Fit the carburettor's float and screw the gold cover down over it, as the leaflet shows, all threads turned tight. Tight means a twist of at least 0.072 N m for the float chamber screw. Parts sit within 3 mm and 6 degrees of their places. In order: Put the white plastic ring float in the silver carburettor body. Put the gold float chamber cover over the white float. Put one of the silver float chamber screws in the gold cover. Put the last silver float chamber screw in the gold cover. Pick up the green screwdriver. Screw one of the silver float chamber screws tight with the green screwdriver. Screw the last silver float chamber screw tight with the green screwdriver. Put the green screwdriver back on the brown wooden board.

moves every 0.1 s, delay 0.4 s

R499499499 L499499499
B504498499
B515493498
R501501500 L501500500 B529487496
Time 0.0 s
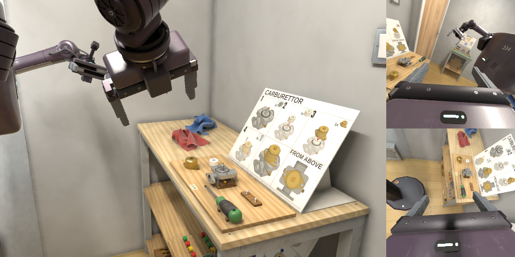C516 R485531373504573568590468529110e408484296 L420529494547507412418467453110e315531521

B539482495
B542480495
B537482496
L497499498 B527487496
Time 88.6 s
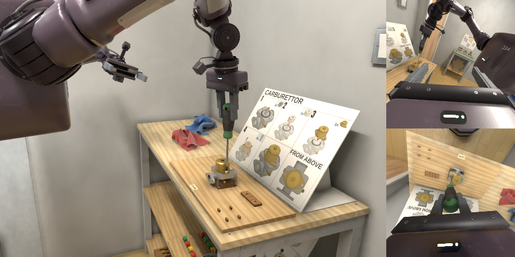C516 R525554448510599509434500575032e505470369 L447529498545507411417467455110e342532527

R500500499500444499500
R500499499500445499500
R500499499500446500500e495495522
R500499499499446499500e498500523
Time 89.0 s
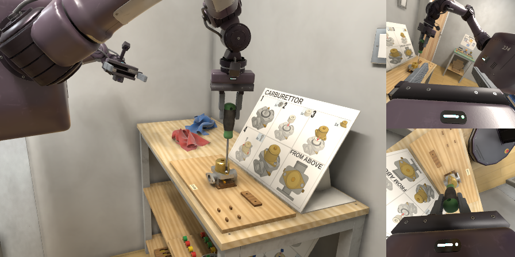C516 R526554448498599513401499489032e504468369 L447529498546507411417467455110e342532527

R500500499500446499500e500503523
R500500499500445500500e499503523
R499500499500444500500e496501523
R499499499500444500500e493498522
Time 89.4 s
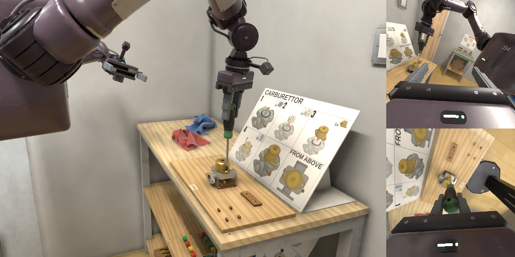C516 R526554448489599507443499418032e501464376 L447529498545507411417467455110e342532527

R499499499500444500500e492497520
R499499499500444500500
R499499499500444500500e493496513
R499499499500444500500e497499507
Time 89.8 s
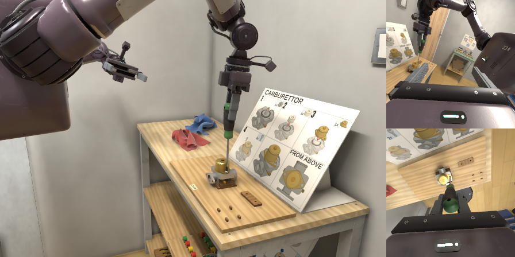C516 R526554449488599498513500401032e500464385 L447529498545507411417467455110e342532527

R499500498500443500500e497498503
R499500498500443500500e499498499
R498500498500445501500e502500495
R499501498500465501500
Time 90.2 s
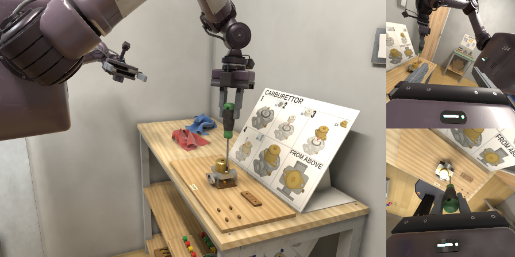C516 R526554449495599488589499454032e496461391 L447529498545507411417467455110e342532527

R499502498500491500500
R499502499500510500500
R500501499500522501500
R500501498500536501500
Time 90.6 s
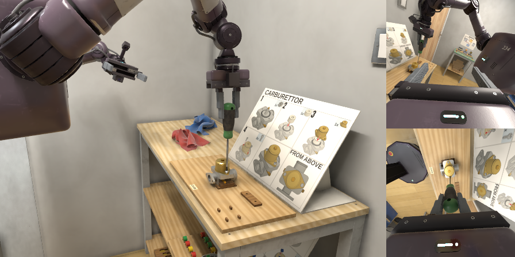C516 R525554449505599488592499538032e496460389 L447529498545507411417467455110e342532527

R500501498500548500500
R500501498500554500500
R500501498500556500500e505508500
R500501497501556500500
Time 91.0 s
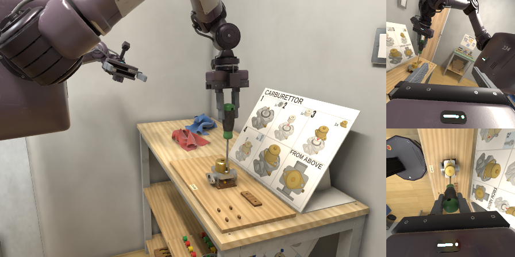C516 R525555449505599488595499532032e497462390 L447529498545507411417467455110e342532527

R500501497500555500500e505506493
R501501497500555500500
R500501497500555500500e507506487
R500501497500555500500e506505485
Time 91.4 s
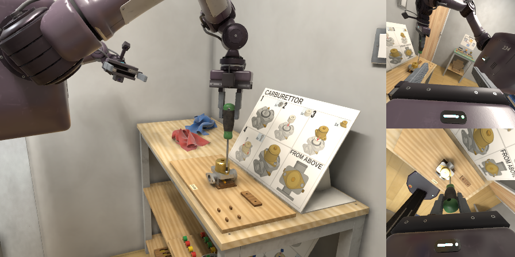C516 R526555449495599488590499456032e500466390 L447529498546507411417467455110e342532527

R500501497500556500500
R499501497499555500500
R500501497499555500500e505507483
R499501497500555501500e503504484
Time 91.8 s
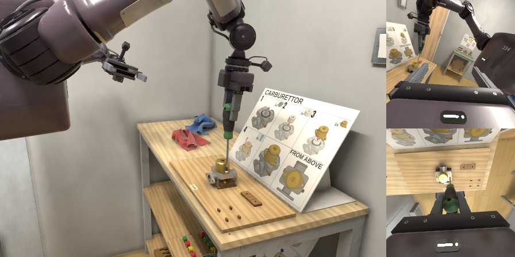C516 R526555449488599496527500404032e503469384 L447529498545507411417467455110e342532527

R499501497500555500500
R498501498499555500500e503508490
R499501498499555501500e500500495
R499501498499554501500
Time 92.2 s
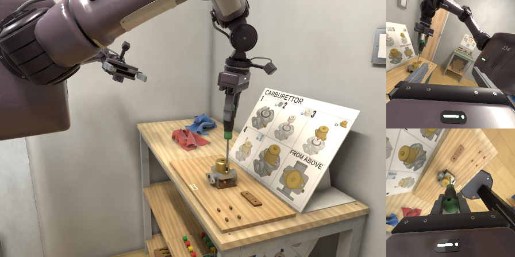C516 R526555449489599507446500416032e506473374 L447529498545507411417467455110e342532527

R498501498499555501500e499498502
R498501498499555501500e497494506
R498501498499554501500e497492511
R498501499499555501500e497493514
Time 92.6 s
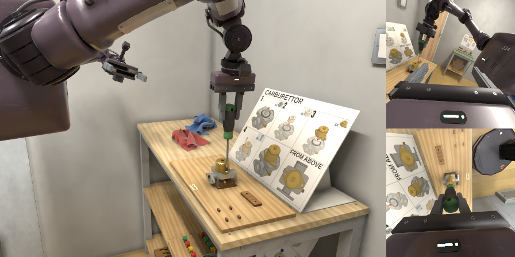C516 R526555448498599513401500484032e507475368 L447529498545507411417467455110e342532527

R498501499499553501500
R498501498499536501500
R499501498500514501500
hold
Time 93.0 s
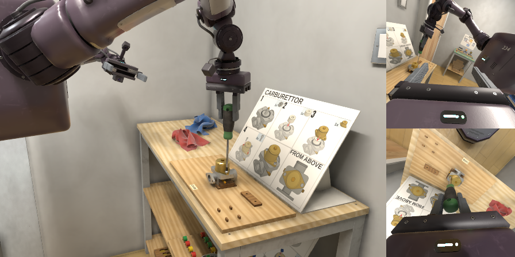C516 R525555448508599510422500563032e506473369 L447529498545507411417467455110e342532527

hold
R499499498500494501500
R499498498499485501500
R499497498499468501500e498495496
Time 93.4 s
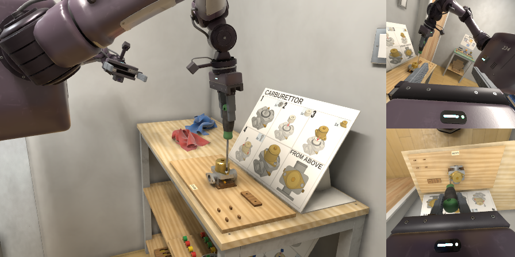C516 R525555449512599505465500594032e506473373 L447529498545507411417467455110e342532527

R499498498500452500500
R499498497500445500500e497495493
R500499497499444500500
R501499498499444501500e497494503
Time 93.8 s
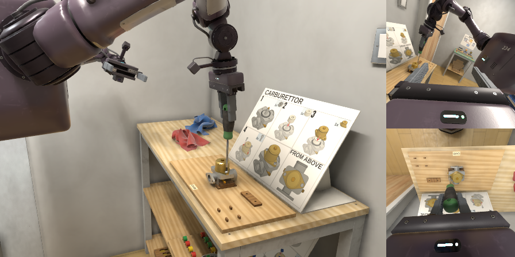C516 R525555449511599506456500590032e506473372 L447529498545507411417467455110e342532527

R501500499500443500500
R500500499500443500500e495490512
R500500499500444500500
R499499499500444500500
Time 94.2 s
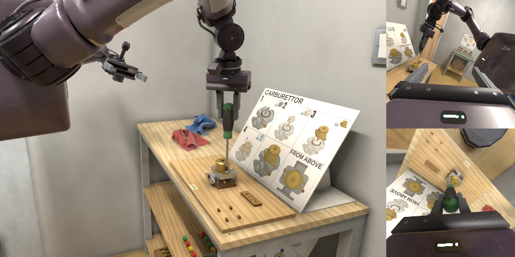C516 R525554448504599512405500532032e505470368 L447529498545507411417467455110e342532527

R499499499500444499500
R499499499500445500500e494495524
R500499499500446500500e497500524
R500500499500445500500e497502523
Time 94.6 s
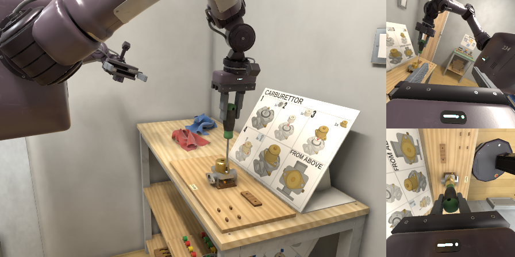C516 R526554448492599511414499448032e503466372 L447529498545507411417467455110e342532527

R500500499500444500500e496501522
R499500499500443500500e495500521
R499500499500444500500
R499500499500444500500e493497515
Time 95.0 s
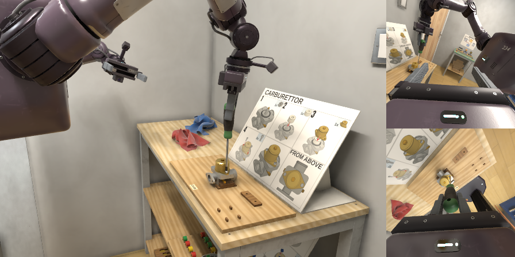C516 R526554449487599501482499402032e501464381 L447529498545507411417467455110e342532527

R499499498500443500500
R499499498500443500500e495496507
R499499498500444500500e499499501
R499500498500444501500e499499498
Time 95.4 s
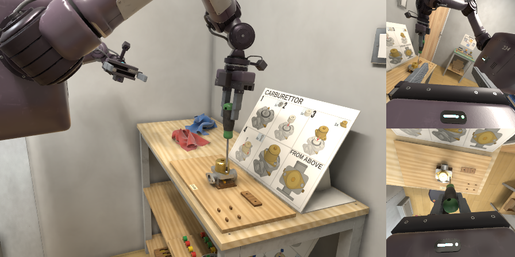C516 R526554449489599492555499416032e498463389 L447529498545507411417467455110e342532527

R499500498500447501500e500499495
R499501498500467500500
R499502499500492500500
R500502499500511501500
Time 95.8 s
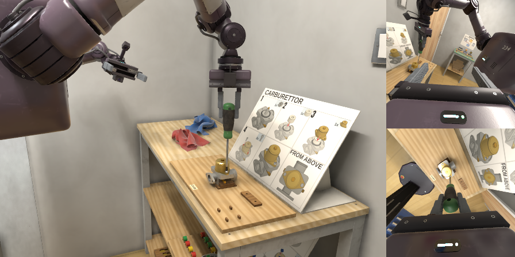C516 R525554449501599487600499499032e496461391 L447529498545507411417467455110e342531527

R500501499500524501500
R500501498500537500500
R500501498500549500500e506511505
R500501498500555500500
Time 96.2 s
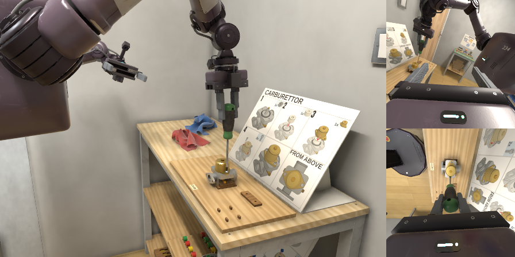C516 R525555449507599489589499546032e496460389 L447529498545507411417467455110e342532527

R500501498500556500500e507511500
R500501497500556500500e507509495
R500501497500556500500e507507492
R500501497500555500500e507507489
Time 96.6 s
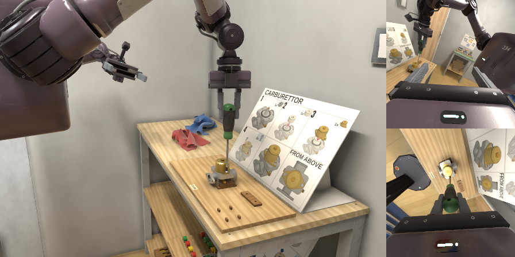C516 R525555449501599487600500505032e498464390 L447529498546507411417467455110e342532527

R500501497500555500500
R500501497499555500500e508510484
R500501497499555500500e506507483
R499501497499556500500
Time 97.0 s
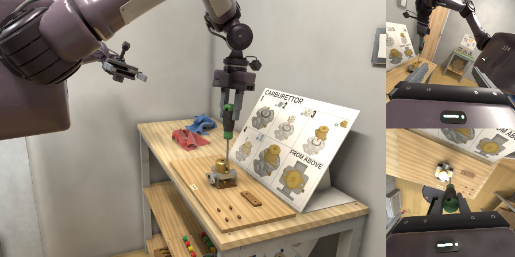C516 R526555449491599491570500429032e502467387 L447529498545507411417467455110e342531527

R499501497499556500500e508513482
R499501497500555500500e505509483
R499501497500555500500e501502486
R499501497499555501500
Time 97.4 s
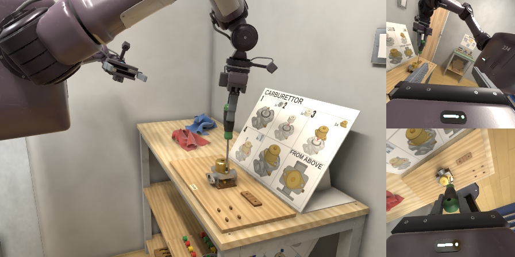C516 R526555449488599502484500401032e505471379 L447529498545507411417467455110e342532527

R499501498499555501500e501503494
R499501498499555501500e499498498
R499501498499555501500e499498502
R498501498499555500500e498495507
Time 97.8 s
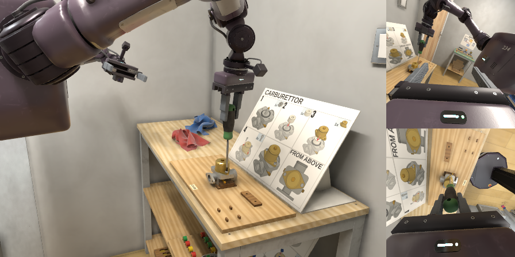C516 R526555448494599511415500447032e507474370 L447529498545507411417467455110e342532527

R498501498499554500500
R499501499499554501500e498495514
R499501499500552501500e496492517
R499501498500534501500
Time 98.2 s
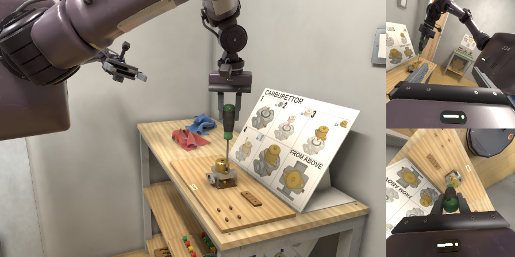C516 R526555448502599513402500518032e507474368 L447529498545507411417467455110e342532527

R499501498
R499501498500502501500
hold
hold
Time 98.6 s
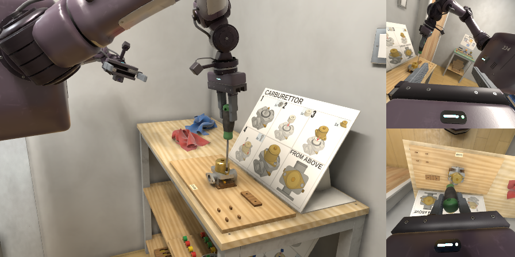C516 R525555449511599506455500589032e506472372 L447529498545507411417467455110e342532527

R499499498499494501500
R499497498499485501500
R499497498499468501500
R499498498500452500500e498495492
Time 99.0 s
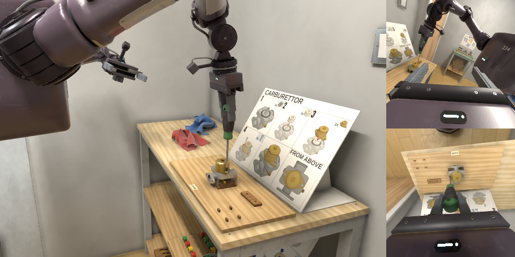C516 R525555449512599505466499594032e506472373 L447529498545507411417467455110e342532527

R500499497500445500500
R500499498500443500500e497495497
R501500499500443500500
R501500499500444500500e496492507
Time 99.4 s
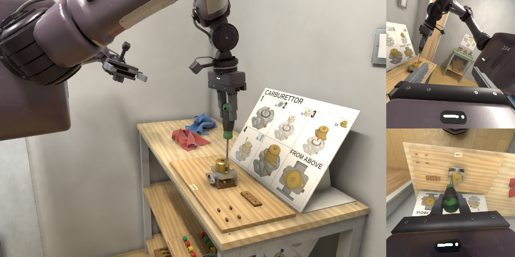C516 R525554449510599507442500582032e506471371 L447529498545507411417467455110e342532527

R500500499500444500500
R499499498500444500500
R499499498500445500500e491488520
R500499499500446500500e493491523
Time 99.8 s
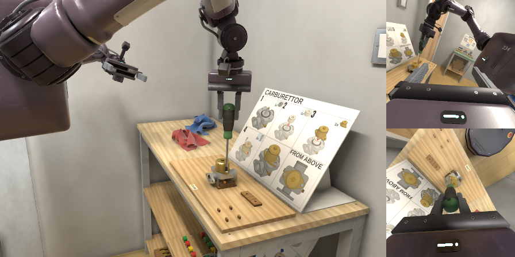C516 R525554448501599513400499510032e504469369 L447529498545507411417467455110e342532527

R499499499500446499500e498500523
R500500499500446499500e500504522
R500500499500445500500e498503523
R500500499500444500500e496501523
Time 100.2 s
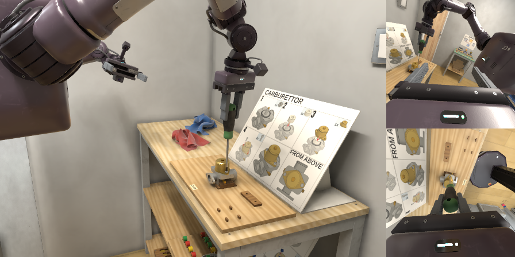C516 R526554448490599509427499432032e501464374 L447529498545507411417467455110e342532527

R499500499500444500500e494499521
R499499499500444500500e494498519
R499499498500444500500
R499499498500443500500e493496512
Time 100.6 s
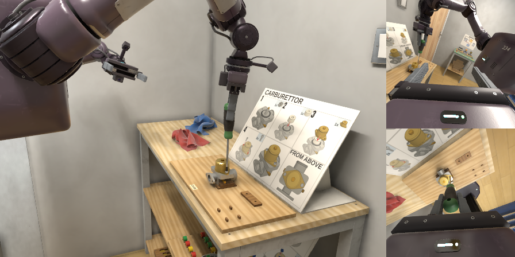C516 R526554449487599499502499400032e500464383 L447529498545507411417467455110e342532527

R499499498500443500500e496499507
R499500499500444500500e497498504
R499500499500444500500e498498499
R499500498500445501500e501500495
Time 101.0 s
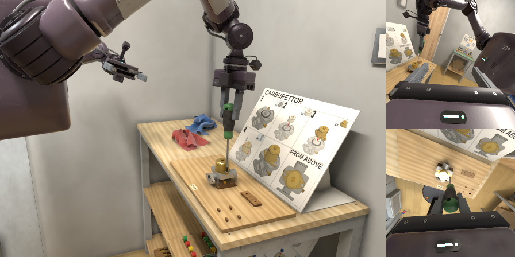C516 R526554449492599490577499436032e497462390 L447529498545507411417467455110e342531527

R499500498500465501500
R499501498500490501500e504504501
R500502498500510501500
R500501499500522501500
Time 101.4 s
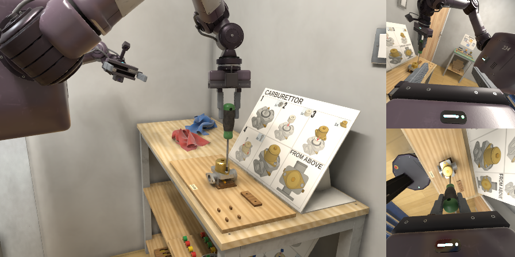C516 R525554449503599487598499518032e496461390 L447529498545507411417467455110e342532527

R499501499500536500500e503508508
R499501498500548500500
R500501498500554500500e507512503
R500501498500556500500e505509501
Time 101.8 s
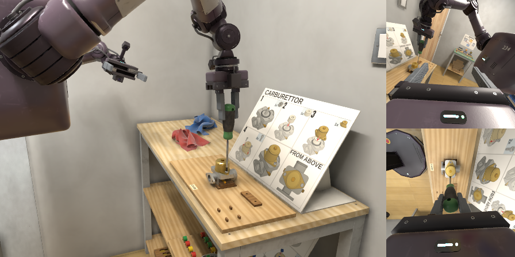C516 R525555449506599489591500541032e498462389 L447529498545507411417467455110e342531527

R500501497500555500500e506508497
R500501497500555500500e506507493
R500501497500556500500
R500501498500556500500e507507488
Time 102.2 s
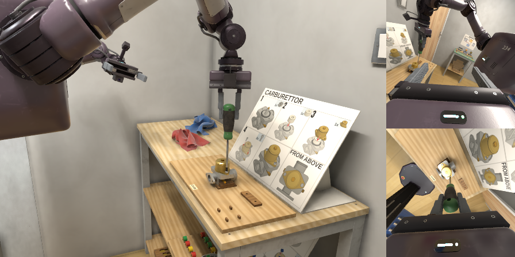C516 R526555449499599487599499486032e500465390 L447529498546507411417467455110e342531527

R500501498500555500500
R499501497499555500500e508511482
R499501497500555500500
R500501497500555501500e505506483
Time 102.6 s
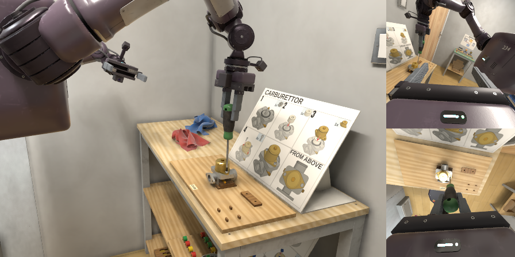C516 R526555449489599494547500411032e503469386 L447529498545507411417467455110e342532527

R500501497499555501500
R499501498499555500500
R498501498499555500500e502505490
R499501498499555501500e499499494
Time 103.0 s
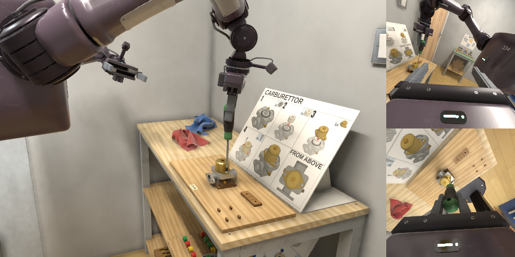C516 R526555449488599504465500406032e506473376 L447529498546507411417467455110e342532527

R499501498499554501500
R498501498499554501500e499497502
R498501498500555501500
R498501498499555501500e497493510
